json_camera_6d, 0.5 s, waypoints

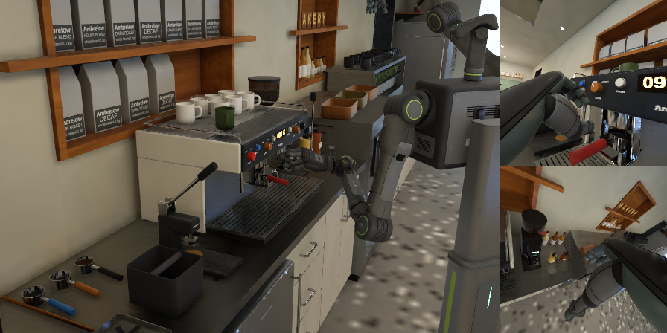R 585 -722 2254, 0 95 31, -32 -29 90, 114, tips 18 -13 147, 25 124 148, 5 125 149, -15 125 145, -33 123 122. L 138 -18 1981, -91 24 34, 42 49 77, 38, tips 18 -28 148, 28 -84 149, 8 -85 149, -12 -48 78, -25 -46 71. Camera 892, 0 -95 -31
{"right": {"position": [0.585, -0.722, 2.254], "rotation": [-0.947, 0.098, -0.305, -0.321, -0.292, 0.901], "gripper": 0.114, "thumb": [0.018, -0.013, 0.147], "index": [0.025, 0.124, 0.148], "middle": [0.005, 0.125, 0.149], "ring": [-0.015, 0.125, 0.145], "little": [-0.033, 0.123, 0.122]}, "left": {"position": [0.138, -0.018, 1.981], "rotation": [-0.023, -0.838, 0.546, 0.416, 0.489, 0.767], "gripper": 0.038, "thumb": [0.018, -0.028, 0.148], "index": [0.028, -0.084, 0.149], "middle": [0.008, -0.085, 0.149], "ring": [-0.012, -0.048, 0.078], "little": [-0.025, -0.046, 0.071]}}

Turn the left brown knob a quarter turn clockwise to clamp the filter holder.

{"right": {"position": [0.582, -0.722, 2.253], "rotation": [-0.947, 0.098, -0.306, -0.321, -0.292, 0.901], "gripper": 0.114, "thumb": [0.018, -0.013, 0.147], "index": [0.025, 0.124, 0.148], "middle": [0.005, 0.125, 0.149], "ring": [-0.015, 0.125, 0.145], "little": [-0.033, 0.123, 0.122]}, "left": {"position": [0.139, 0.050, 2.011], "rotation": [-0.418, -0.757, 0.502, 0.461, 0.299, 0.835], "gripper": 0.038, "thumb": [0.018, -0.027, 0.148], "index": [0.028, -0.084, 0.149], "middle": [0.008, -0.084, 0.149], "ring": [-0.012, -0.048, 0.079], "little": [-0.025, -0.046, 0.071]}}
